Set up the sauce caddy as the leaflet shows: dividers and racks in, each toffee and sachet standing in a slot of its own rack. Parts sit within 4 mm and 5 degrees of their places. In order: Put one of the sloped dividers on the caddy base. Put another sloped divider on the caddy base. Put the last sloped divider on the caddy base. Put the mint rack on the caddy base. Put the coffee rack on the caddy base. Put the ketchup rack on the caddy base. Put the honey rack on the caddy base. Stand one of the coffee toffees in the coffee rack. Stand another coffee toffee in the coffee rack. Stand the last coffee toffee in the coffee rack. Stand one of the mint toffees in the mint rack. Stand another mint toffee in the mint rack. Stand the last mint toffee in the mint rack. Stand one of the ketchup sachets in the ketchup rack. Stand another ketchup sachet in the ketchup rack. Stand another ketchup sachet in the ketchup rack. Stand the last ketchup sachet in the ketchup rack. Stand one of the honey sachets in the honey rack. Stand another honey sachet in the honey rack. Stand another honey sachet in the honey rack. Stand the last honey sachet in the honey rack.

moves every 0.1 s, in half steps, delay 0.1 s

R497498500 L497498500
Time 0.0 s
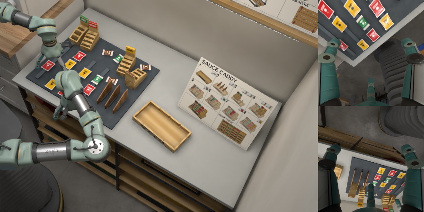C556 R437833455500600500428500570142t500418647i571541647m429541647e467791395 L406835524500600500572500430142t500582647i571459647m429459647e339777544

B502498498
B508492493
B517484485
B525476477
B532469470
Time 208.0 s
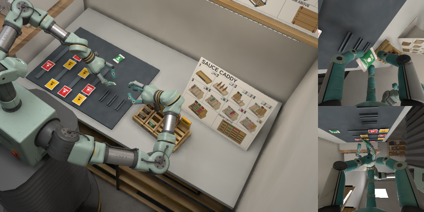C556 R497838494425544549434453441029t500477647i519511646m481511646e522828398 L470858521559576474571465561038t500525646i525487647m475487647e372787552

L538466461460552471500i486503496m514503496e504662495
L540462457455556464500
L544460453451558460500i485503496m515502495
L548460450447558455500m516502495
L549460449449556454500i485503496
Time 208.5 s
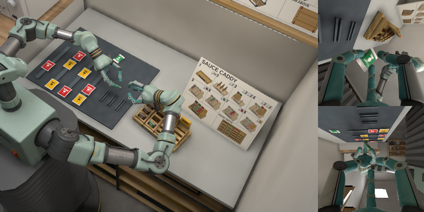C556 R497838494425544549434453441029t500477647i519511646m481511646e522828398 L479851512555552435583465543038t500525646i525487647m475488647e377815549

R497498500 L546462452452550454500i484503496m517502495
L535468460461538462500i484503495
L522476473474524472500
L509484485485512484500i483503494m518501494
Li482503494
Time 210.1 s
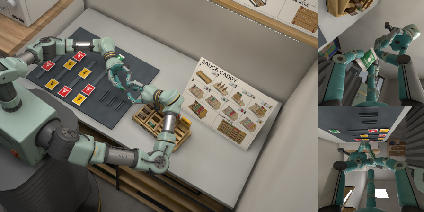C556 R496838494425544549434453441029t500477647i519511646m481511646e522828398 L487844503541516410583454530038t500525646i524487647m476487647e394825538

hold
Li477503491m523501491
hold
Lm524502491
R496500501502498506500
R495506504505494514500 Li476503490m524502490
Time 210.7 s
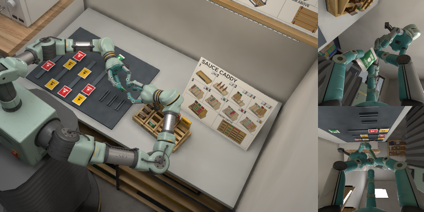C556 R496838494425544549434453441029t500477647i519511646m481511646e522828399 L486844503542516410583454530038t500525646i524487647m476487647e394825538

R493518508511488524500 Lm525502490
R490526510516484533500
R479530516516484533500 Li475503490
R467526520514486527500 Lm526503490
R460520521509492518500 Lm526503489
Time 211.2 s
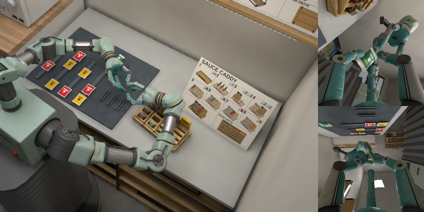C556 R495842496415527546448448433029t500477647i519511646m481511646e519835404 L486844503542516410583454530038t500525646i524487647m476487647e394825538

R461512518t500502500i499499500m501499500 Lm527503489
R471506512t500505500i496498500m504498500 Li474503489
Rt500505500
Rt500505500i496498500m504498500 Lm528503489
Rt500505500i496497500m504498500 Li473503489m528503488
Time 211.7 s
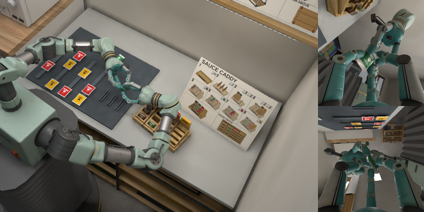C556 R489844499412520544453447430021t500482647i516510646m484510646e517839407 L486844503542516410583454530038t500525646i524487647m476487647e394825538

Rt500505500i496497500m504497500
Rt500501500i501500500m504497500 Lm529504488
Rt500502499i498498499m501499499 Li472504488
Rt500505497i493495496m504498497
Rt500506497i491494496m505499497 Lm530504487
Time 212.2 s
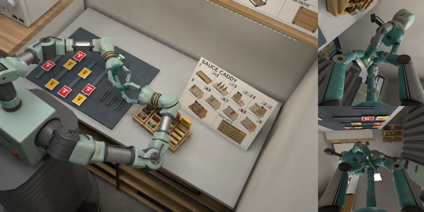C556 R489844499412520544452447430016t500485647i516509647m487507646e517839407 L486844503541516410583454530038t500525646i524487647m476487647e394825538

Lt500502500i473503488m528503487
Ri493495497m504500499 Lt500511500i481498491m521498490
R496494498 L497494500t500519500i490492493m512493493
R496492498 Lt500524500i499486496m502487496
R497490500 L496492501t500518500i503486497m498486497
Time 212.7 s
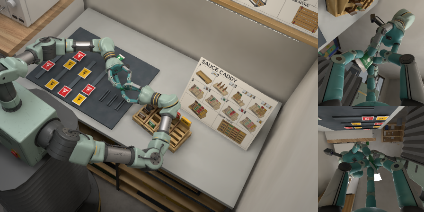C556 R489844499412520544453447430013t500487646i516509647m489506645e517839407 L487844503542516410583454531050t500539647i525482645m476483645e394825538

Rt500503499i491495495m502501499 L494492499i506488499m495487499
R497490500i492496496m503499499 L494492499i507490500m493489500
L496492498i512496502m488495502
Ri493496497m502500499 Li513501503m486501503
Rt500501499i494497497 Li512506502m488504502
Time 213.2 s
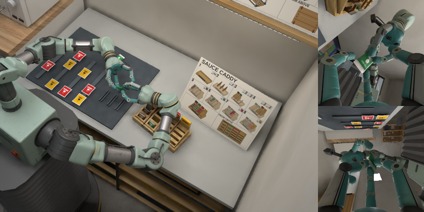C556 R489843499413520544452447430011t500488646i515509647m489505645e517838407 L486843503542516410583454530083t500553647i535467645m466467645e394824538

Rm501501499 Li508505501m491505501
Lm495504501
Rm502501500
hold
Ri495496498 L493494508
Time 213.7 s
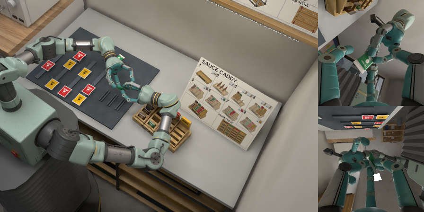C556 R489843499413520544452447430012t500488645i515509647m489505645e517838407 L486843503542516410583454530090t500553647i545473646m454473647e394824538

R498496497 L492490522
R504496492 L488488547504498502500
R510494487502498499500 L485488572506492505500
R521496481510496487500 L483498592520480513500
R530498477524494469500 L478514603533464520500
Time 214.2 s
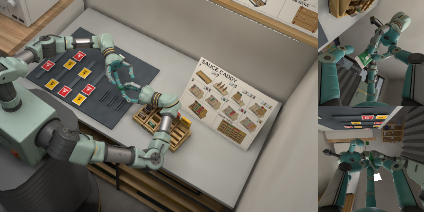C556 R490843498412520544453447429012t500488645i515509647m489505645e517837406 L486842511543518412583454531090t500553647i545473646m454473647e393821540

R539502472541486448500 L475530608548450529500
R545506470555478430500 L473540609554440531500
R548508470563468418500t500501500i495496497m503502499 L474546606559434533500
R551510471565462411500 L476548607560432532500t500498500i498502501m501501500
R551510471563456411500 L478548603559432528500t500490500i491506501m508505500
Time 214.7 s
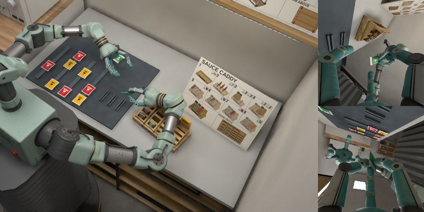C556 R499845493419541542450491414012t500488645i515508647m489505645e521829402 L482850533562553442579458545090t500553647i545473646m454473647e376810550

R549510472558452415500i494497497m501500499 L479546600557434524500t500488500i490507500m510506500
R546510475552450420500 L481544593553436522500t500489500i490506500m510506500
R543510477545448427500 L483540586549440520500t500495499i493504499m507504499
R540510477540446431500 L484538581546442517500t500498500i498501500m502501500
R538508478534444433500 L484538578547444514500t500494499i493504498m507504498
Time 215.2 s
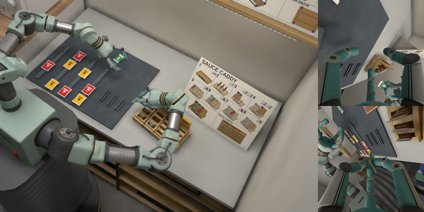C556 R509848488436566539489542410012t500488646i515508647m489505645e525820398 L480861553565576495564450559063t500540646i534481646m466480647e374794552

R538508478531442433500 L486540579548442513500t500500501i500499500m500501500e562472479
R538508478529436432500 L486542584550440512500t500500501i501499500e572496475
R544510476526428429500 L486544589553438512500m498499501
R548512473525418428500 L489542587551440511500
R550512474521412426500 L491532567542452508500t500500499
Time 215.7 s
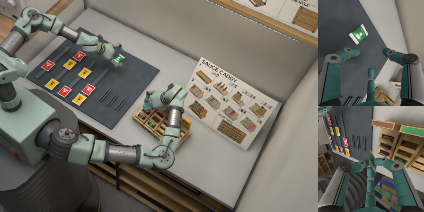C556 R518851483457585531547551428012t500488646i515509647m489505644e526813397 L477870571550576542546436561062t500539647i533480646m466481647e387792547

R548516473515410428500m502502500 L494518545529466505500
R543522474508414435500 L494508522
R534532479504426446500
R522544486500450464500
R512550493498470478500 L496498501502498499500
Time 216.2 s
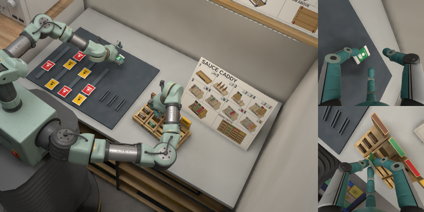C556 R527856478482596521593523472012t500488646i515509647m489505645e527807396 L476874579539569562537427558062t500539646i534480646m466481647e393795544

R505544496
R500530497
hold
R497504500502500499500
hold
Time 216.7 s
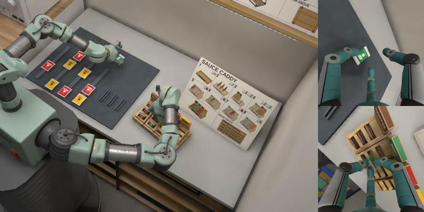C556 R529863477487597518597517481012t500488646i515509647m489505645e527809396 L476874579539568562536427558062t500539646i534480646m466481647e393795544

hold
hold
R496498498495498504500i495496498m503501500 L501506504
R496498498491496505500 L505518509500502500500
R493500498483492508500 L511532517500504500500
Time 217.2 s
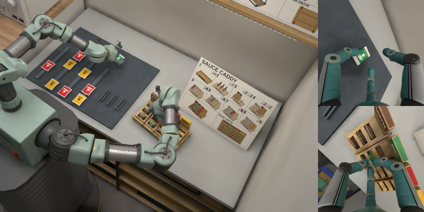C556 R529864477485597517597518481012t500488646i516508647m489505645e527809397 L476874580539568562536427558062t500539646i534480646m466481647e394796544

R494502499482488509500 L514544522500506500500
R494510499483490508500i493497497m501500499 L516546523500506500500
R496516498 L514542522
R499520496 L509528515
R502518493497498500500 L503516508502502499500t500497501i497502501m504502500
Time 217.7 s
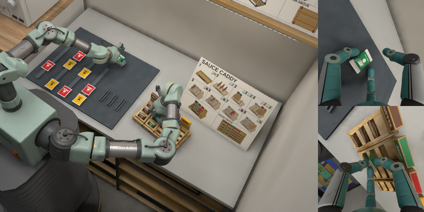C556 R528866476480598507597521484012t500488646i515509647m489505645e527809402 L480883584540568561538427557062t500539646i534480646m467481647e396805542

R502514493494500495500 L500508503t500489500i490506500m511506500
R499510498487500487500 L497510500t500488500
R492510506480500477500 Lt500497500i498500500m502500500
R486510511474500470500 L497506500t500494498i491504497m509504497
R484514512478500474500 Lt500487495i482508493m518508492
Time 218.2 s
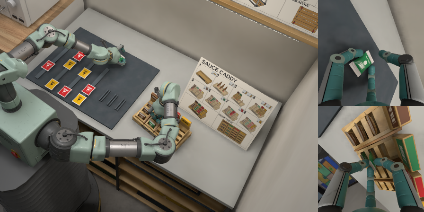C556 R528869476489599498598511483012t500488646i515509647m489505645e527808407 L480884585541568561538427556043t500530646i527487646m474487646e396807542

R485518509485500481500 L497502500t500478490i472514486m528514485
R489514506493500491500 Lt500482492i472513486m528513485
R493508501i495496497m502502499 Lt500492496i475509487m525508487
Lt500503502i479503491m521502491
Lt500517509i499492503m500490503
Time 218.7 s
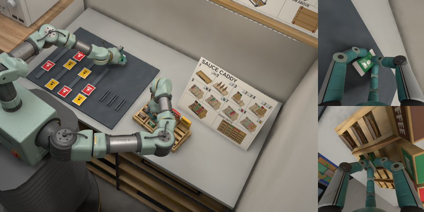C556 R527872477497600492598502483012t500488646i515508647m489505644e526808411 L481885585541568561538427556023t500509638i525496644m476498644e396807542

Li498491504m500488504
Li498491504m501488504
Li496494502m503492502
Li495493501m505493501
Li495494500m506493500
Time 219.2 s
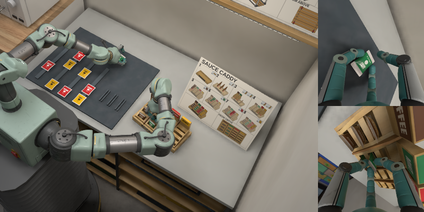C556 R527872477497600492599502483012t500488646i515508647m489506644e526808412 L480884585541568561538426556038t500525646i525488648m474488648e396807542

Ri496497498m501501500 Li494494499m507493499
R498498501508502497500t500501500i499499499
R500498500512504493500t500499500i501500500m499500500 Li493495498m508494498
R500498500518506491500t500497500i502501500m498501500 Li492495498m509494498
R500496500520506490500t500498501i498500499m500501502
